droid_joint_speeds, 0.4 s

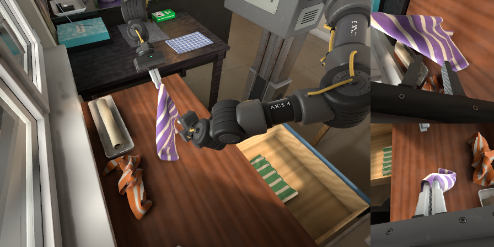R joints 84 25 -107 91 -29 12 68, 551 -7 1092, 1 71 -71, 100 0 1, 2. L joints 70 43 -91 79 -45 31 -40, 553 192 1045, -5 -76 -65, -19 64 -74, 35. Torso joints 940. Camera 783 602 1606, -32 -57 -76, -86 51 -1

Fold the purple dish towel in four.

[0.23, -0.02, -0.03, 0.05, -0.13, 0.08, 0.16, 1.00, -0.15, 0.26, 0.17, 0.24, 0.16, -0.24, 0.29, 0.68, 0.000]
